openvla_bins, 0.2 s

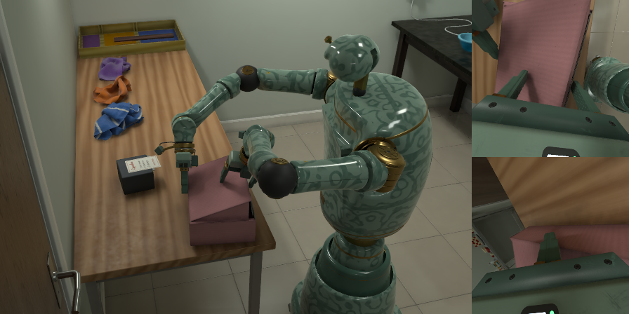R -167 108 1621, 2 100 -4, -4 4 100, 0. L 3 78 1589, -30 61 74, 95 18 24, 87. Base. Camera 1083, 1 -83 -56

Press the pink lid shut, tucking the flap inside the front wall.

128 128 128 128 128 128 0 129 129 129 130 134 118 201 128 128 128
